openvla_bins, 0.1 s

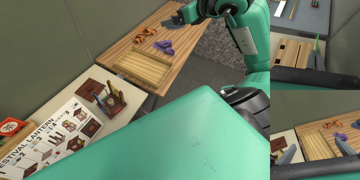R 160 -297 433, -40 -34 85, 79 -60 13, 110. L -854 292 551, -36 86 37, -82 -48 30, 3. Base. Camera 800, 0 -54 -84

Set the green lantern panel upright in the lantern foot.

128 128 128 128 128 128 255 132 119 116 128 131 133 0 128 128 128
